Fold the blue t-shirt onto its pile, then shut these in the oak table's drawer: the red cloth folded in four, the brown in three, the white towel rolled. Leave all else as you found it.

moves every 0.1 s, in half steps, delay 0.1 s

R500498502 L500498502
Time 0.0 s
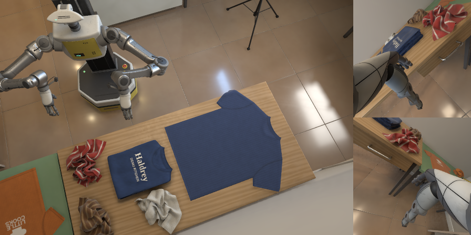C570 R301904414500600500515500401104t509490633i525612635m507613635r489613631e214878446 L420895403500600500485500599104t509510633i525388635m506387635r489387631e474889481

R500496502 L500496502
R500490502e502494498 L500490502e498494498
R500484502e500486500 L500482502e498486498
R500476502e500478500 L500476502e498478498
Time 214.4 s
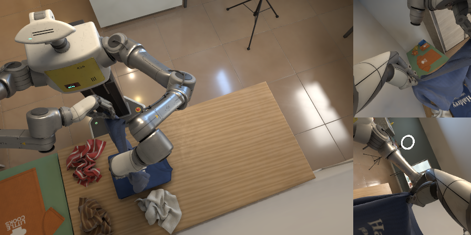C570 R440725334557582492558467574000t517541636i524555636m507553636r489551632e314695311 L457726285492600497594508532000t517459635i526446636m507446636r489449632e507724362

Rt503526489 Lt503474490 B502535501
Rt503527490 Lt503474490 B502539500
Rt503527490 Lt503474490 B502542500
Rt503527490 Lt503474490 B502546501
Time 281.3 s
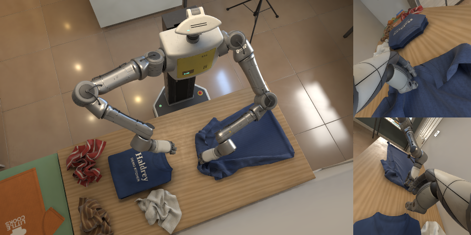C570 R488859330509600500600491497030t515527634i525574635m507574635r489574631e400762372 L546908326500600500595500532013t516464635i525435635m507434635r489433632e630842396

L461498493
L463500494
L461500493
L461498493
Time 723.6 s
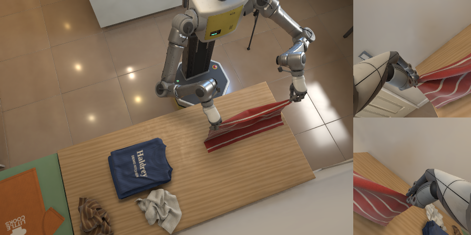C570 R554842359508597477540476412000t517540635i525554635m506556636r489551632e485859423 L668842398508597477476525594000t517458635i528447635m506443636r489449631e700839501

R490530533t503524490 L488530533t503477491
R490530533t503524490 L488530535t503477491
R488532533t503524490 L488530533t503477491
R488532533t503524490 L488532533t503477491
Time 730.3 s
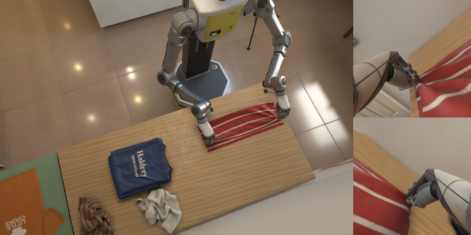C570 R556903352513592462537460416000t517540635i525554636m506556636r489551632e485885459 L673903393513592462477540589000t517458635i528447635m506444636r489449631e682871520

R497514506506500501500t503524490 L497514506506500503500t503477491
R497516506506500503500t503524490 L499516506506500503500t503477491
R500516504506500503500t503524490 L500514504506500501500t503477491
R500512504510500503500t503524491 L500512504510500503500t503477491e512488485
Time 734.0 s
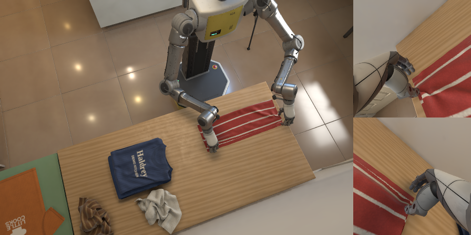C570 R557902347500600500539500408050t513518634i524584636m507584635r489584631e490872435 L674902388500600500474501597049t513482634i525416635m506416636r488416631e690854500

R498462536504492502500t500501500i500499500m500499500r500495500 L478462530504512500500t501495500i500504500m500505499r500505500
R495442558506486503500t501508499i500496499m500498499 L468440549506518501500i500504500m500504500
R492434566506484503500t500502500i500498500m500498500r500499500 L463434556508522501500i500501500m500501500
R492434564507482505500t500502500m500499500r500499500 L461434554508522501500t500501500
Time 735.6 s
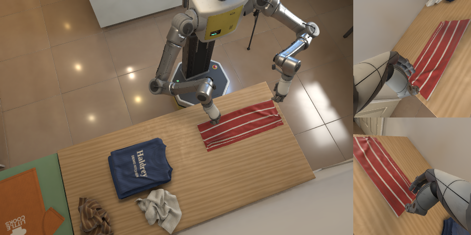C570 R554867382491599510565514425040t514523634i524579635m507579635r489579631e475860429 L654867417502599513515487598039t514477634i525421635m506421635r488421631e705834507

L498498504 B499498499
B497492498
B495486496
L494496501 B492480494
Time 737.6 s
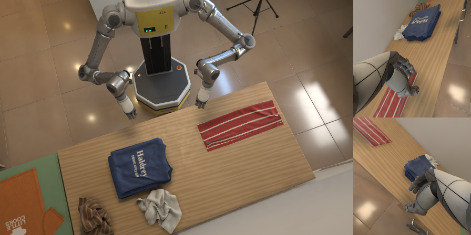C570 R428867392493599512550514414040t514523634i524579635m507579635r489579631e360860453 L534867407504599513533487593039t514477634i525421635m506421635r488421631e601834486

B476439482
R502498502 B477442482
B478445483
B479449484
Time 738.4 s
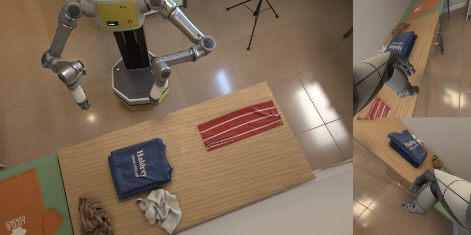C570 R362867407494599512541514410040t514523634i524579635m507579635r489579631e301860475 L468866412506599512543486589039t514477634i525421635m506421635r488421631e544834483

B490475492
B492481494
B495487496
B498493498
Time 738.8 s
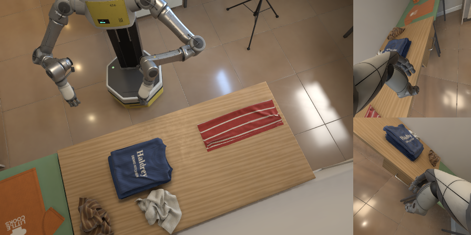C570 R346867412495599513538514409040t514523634i524579635m507579635r489579631e287860481 L453867414506599512545486588039t514477634i525421635m506421635r488421631e530834483

hold
hold
hold
hold
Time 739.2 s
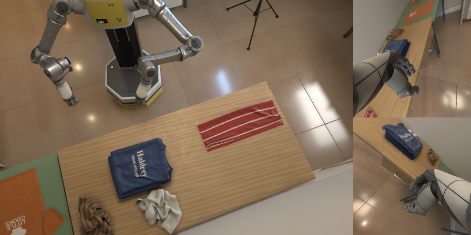C570 R344867412495599513538514409040t514523634i524579635m507579635r489579631e285860482 L451867414506599512545486588039t514477634i525421635m506421635r488421631e528834483

hold
hold
hold
R502502500498500500500 L502500504
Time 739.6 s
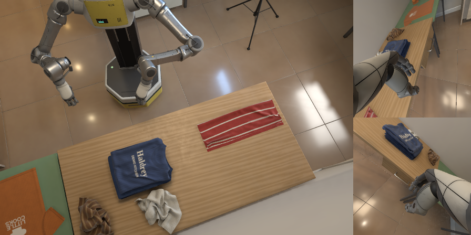C570 R344867413495599513538514409040t514523634i524579635m507579635r489579631e285860482 L451867414506599512545487588039t514477634i525421635m506421635r488421631e528834483

R508522497488500497500 L500504514498500502500
R515546492477502491500 L497506524494500503500
R519558490471502489500 L496508530494498503500
R520560488471502489500 L498510530494498503500
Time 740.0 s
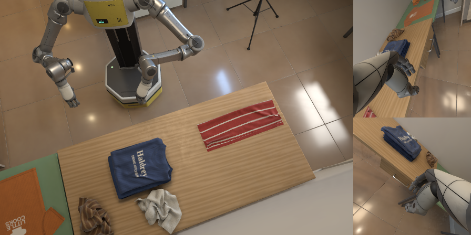C570 R347874410499600502538502407040t514523634i524579635m507579635r489579631e287867491 L451868417504599509545490589039t514477634i525421635m506421635r488421631e530837487

R520560486471502489500 L499510528494500503500
R520562486469502488500 L497510528494500503500
R520562488469502490500 L497510528494500503500
R520562488469502490500 L497510528494500503500
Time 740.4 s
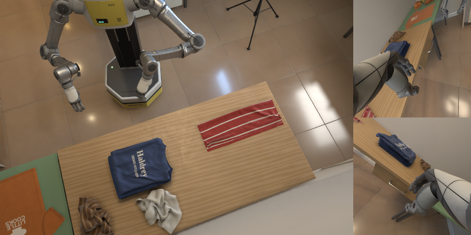C570 R351885406506598483536482408040t514523634i524579635m507579635r489579631e290876502 L450870422502600505545495589039t514477634i525421635m506421635r488421631e531840492

R520562486469502488500 L499512528494498501500
R520562486471502489500 L499512528494498501500
R520562488471502489500 L497510528494500503500
R520562488469502488500 L497510528494500503500
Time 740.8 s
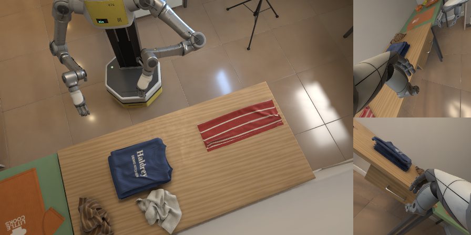C570 R356898402513592463532460414040t514523634i524579635m507579635r489579631e300885516 L450873428500600500544500590039t514477634i525421635m506421635r488421631e533844498

R520564486469502488500 L496510530494500503500
R520564486469502488500 L496510530494500503500
R520564486469502490500 L499512528494498503500
R520560488473502491500 L497510526496498503500
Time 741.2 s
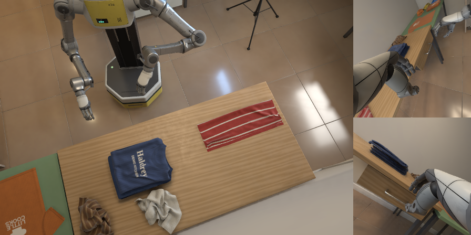C570 R360911398520580443527440425040t514523634i524579635m507579635r489579631e316892527 L449875433498600495544506590039t514477634i525421635m506421635r488421631e534848505

R513538495483502494500 L496506518498500502500
hold
L498498502
hold
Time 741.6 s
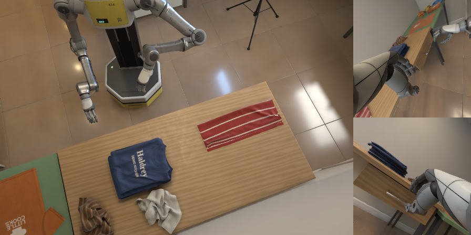C570 R363919396523571433523429433040t514523634i524579635m507579635r489579631e328895530 L449877437496600492543509590039t514477634i525421635m506421635r489421631e534850509

hold
hold
R498500500
L498498500
hold
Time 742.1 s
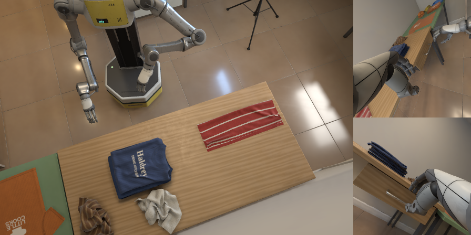C570 R363919395523571433523429433040t514523634i524579635m507579635r489579631e328895529 L449877437496600492543508590039t514477634i525421635m506421635r488421631e534850509

R498498502
hold
hold
R507518479489500495500t500501500i500499500r500499500
R517536456475500491500t500505500i500497500m500499500
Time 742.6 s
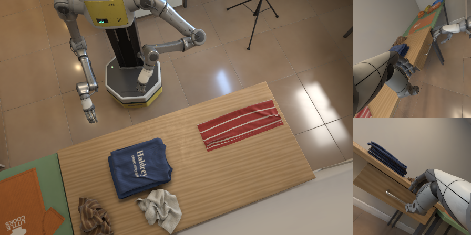C570 R363921393524568431522427436040t514523634i524579635m507579635r489579631e330895528 L448877437496600492543509590039t514477634i525421635m506421635r489421631e534850509

R522544448471500490500t500501500i500499500m499500500
R522544448471500490500t500505500i500497500m500498500
R522544450471500489500t500498500i500501500m500499500
R520540452475500491500
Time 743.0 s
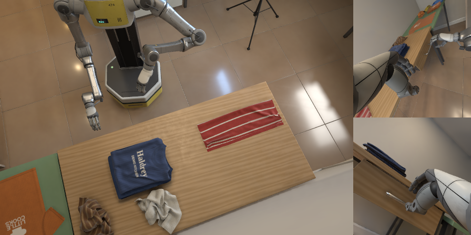C570 R369930381529548417516413454034t515527634i524576635m506577635r489578631e341893511 L449877436496600492543508590039t514477634i525421635m506421635r489421631e534850509

R515528459485500494500
R508518469
R507514473
R509512473
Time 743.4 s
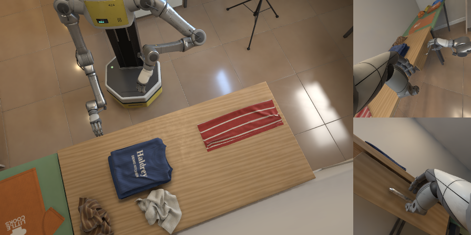C570 R371935373530541414513409461037t514524634i524578635m507577635r489578631e345888496 L449877436496600492543508590039t514477634i525421635m506421635r488421631e534850509

R515514474
R513514475e537440406
R502504484e528454433
R489498493e511480473
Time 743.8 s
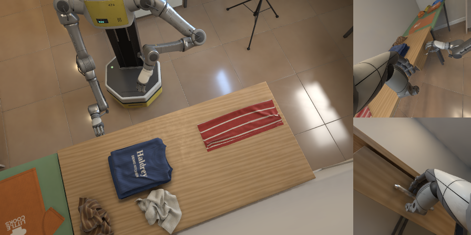C570 R374938368530541414514409461037t514524634i524578635m507577635r489578631e351879479 L449877436496600492543508590039t514477634i525421635m506421635r488421631e534850509

Re503496494
Ri500499500m500499500r500499500
Rt501504500i500495500m500496500r500495500
hold
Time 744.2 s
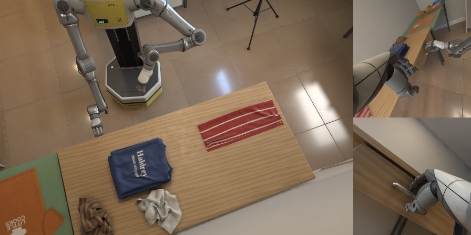C570 R374938367530542414514409460037t514524634i524577635m507577635r489577631e353876476 L449877436496600492543509590039t514477634i525421635m506421635r488421631e534850509

Ri500495500m500495500r500495500
Rt500503500i500495500m500495500r500495500
R498494504i500495500r500495500
Rt500503500i500495500m500495500r500495500
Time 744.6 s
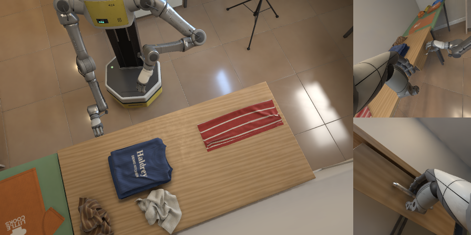C570 R374938367530542414514409460025t515529634i524570635m506570635r489570631e353876476 L449877436496600492543508590039t514477634i525421635m506421635r488421631e534850509

Rt500503500i500495500m500495500r500495500
Rt500503500i500495500m500495500r500495500
Rt500503500i500495500m500495500r500495500
Rt501503500i500495500m500495500r500495500
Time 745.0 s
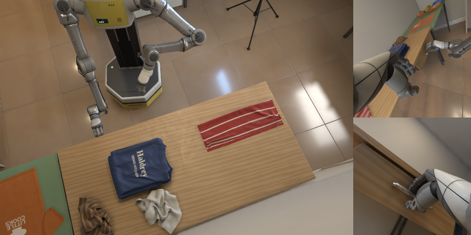C570 R374938367530542414514409460017t515532634i524564635m506565635r489564631e353876476 L449877436496600492543508590039t514477634i525421635m506421635r488421631e534850509

Rt501504500i500495500m500495500r500495500
Ri500495500m500495500r500495500
Rt501504501i500494500m500495500r500495500
Rt501503501m500495500r500496500
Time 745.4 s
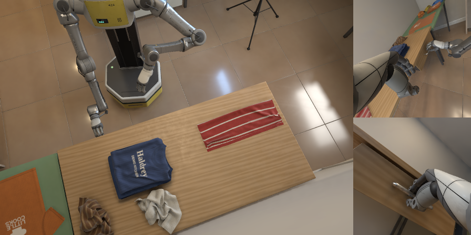C570 R374938367530542414514409460007t516536634i525558636m506559635r489558631e353876476 L449877436496600492543508590039t514477634i525421635m506421635r488421631e534850509

Rt501504500
Rt501506500
Rt501506500
Rt501505500
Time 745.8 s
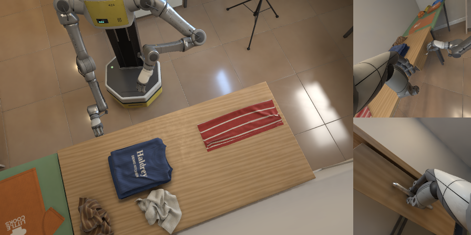C570 R374938367530542414514409460000t517541635i525556636m506555635r489555631e353876476 L449877436496600492543508590039t514477634i525421635m506421635r488421631e534850509

Rt501505498i499495498m500498499r500499500
Rt502518493i498488496m500495498r500496500
Rt503529487i496482492m499492496
Rt504532484i495480490m499492495
Rt504532484i494479490m499492496r500495497
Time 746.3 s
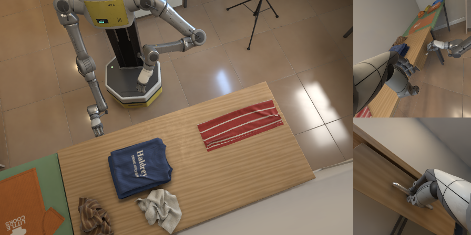C570 R374938367530542414514409460000t517544634i526555636m506552634r489553632e353876476 L449877436496600492543508590039t514477634i525421635m506421635r489421631e534850509

Rt504531485i494481491r500494497
Rt503530485
Rt503531485m500495497r500496498
Rt503531485
Rt503531485
R501494508t503531484e499502506
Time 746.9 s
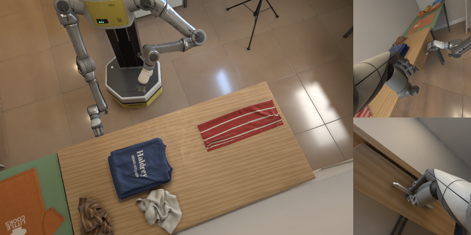C570 R374938367530542415513409460000t518545634i526554636m506549633r488551631e353876476 L449877436496600492543508590039t514477634i525421635m506421635r488421631e534850509

R506496517500498500500t503531484i494480490e491518527
R497496524500500500500t503531484e484534550
R489494527t503531485e483536556
R489494529t503530485
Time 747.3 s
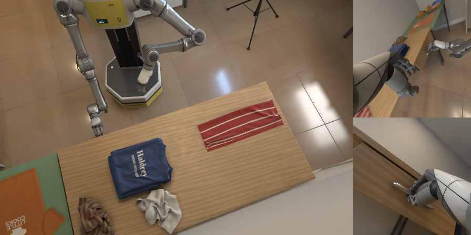C570 R373938369530543415513410460000t518545633i524554635m506549633r488551631e350880482 L448877436496600493543508590039t514477634i525421635m506421635r488421631e534850509

R491494527t503530485
R491494527t503531485
R491494527t503531485
R491494525t503531485
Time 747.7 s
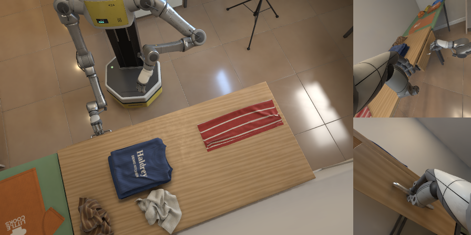C570 R371938374530543415514410460000t518545634i524554635m506549633r488551631e347886492 L449877436496600492543508590039t514477634i525421635m506421635r488421631e534850509

R494494517t503531485
Rt502531485
Rt502531485
Rt502531485
Rt502531485
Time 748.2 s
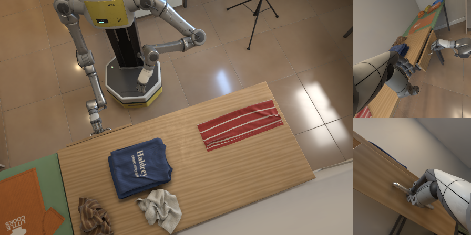C570 R370938377530542415514409460000t518544634i524554635m506549633r488551631e346888496 L449877436496600492543508590039t514477634i525421635m506421635r488421631e534850509

Rt502531485
R494496513t502531485
R488496533t502531485
R482494548t502531485
R481496556t502531485
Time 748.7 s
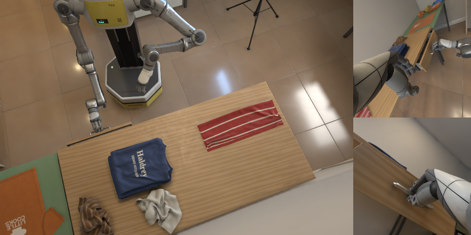C570 R369938380530542415514409460000t518544634i524554635m506549633r488551631e345889500 L449877436496600493543508590039t514477634i525421635m506421635r488421631e534850509

R481496554t502531485
R482496552t501531485
R482496552t501531485
R482496552t501531485
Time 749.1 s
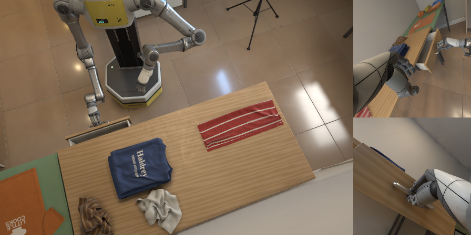C570 R365938391530543415514410460000t518544634i524554635m506549633r488551631e342893513 L449877436496600492543508590039t514477634i525421635m506421635r488421631e534850509

R482496552t501531485
R482496552t501531485
R482498552t501531485
R482498552t501531485
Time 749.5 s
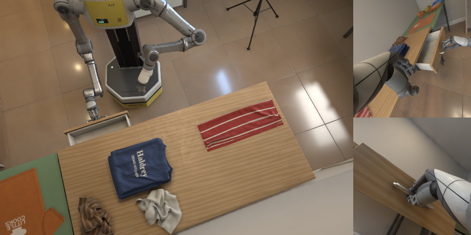C570 R362938402530543415514409460000t518544634i524554635m506549633r488551631e339895525 L449877436496600492543508590039t514477634i525421635m506421635r489421631e534850509

R482498552t501530485
R482498552t501530485
R482498552t500530485i496481491
R482498552t500530485
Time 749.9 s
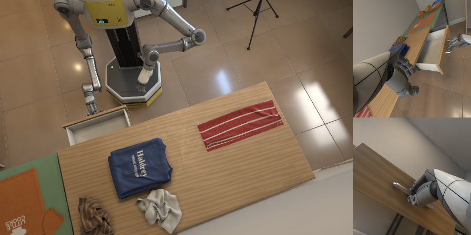C570 R358938412530542415514409460000t518544634i524554635m506549633r488551631e337895535 L449877436496600492543508590039t514477634i525421635m506421635r488421631e534850509

R482498552t500530485
R482498552t500530485
R487498541t500530485i495480490
R493498521t500530485
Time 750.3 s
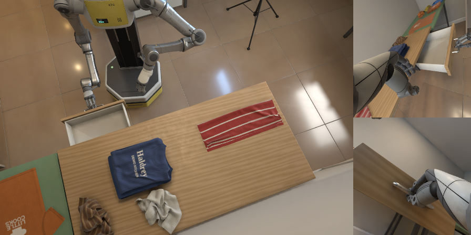C570 R354938423530542415514409460000t518545633i525554636m506549633r488551631e334895545 L449877436496600492543508590039t514477634i525421635m506421635r488421631e534850509

Rt500530485
Rt500530485i495481491
Rt500530485
R497498510t500530485
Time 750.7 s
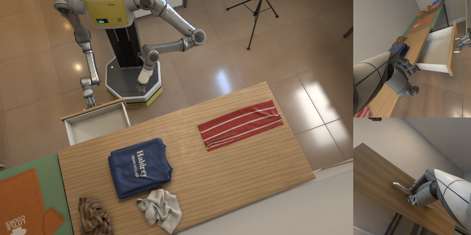C570 R354938424530542415513409460000t518545633i525554635m506549633r488551631e334894547 L448877436496600492543508590039t514477634i525421635m506421635r488421631e534850509

R491498521t499530485
R491498525t499529486
R494498517t499529486i495479490
Rt499529486
